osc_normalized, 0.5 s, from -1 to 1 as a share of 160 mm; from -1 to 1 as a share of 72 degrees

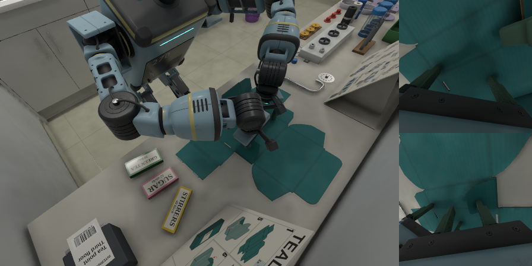R 620 -65 48, 0 37 -93, 0 -93 -37, 50. L 571 42 15, 1 0 -100, -62 -78 0, 110. Base. Camera 773 -435 595, -45 38 -81, 70 71 -5

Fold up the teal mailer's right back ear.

[0.003, 0.036, -0.115, 0.000, 0.000, 0.000, 0.09, 0.000, 0.000, 0.000, 0.000, 0.000, 0.000, -1.00, 0.000, 0.000, 0.000]
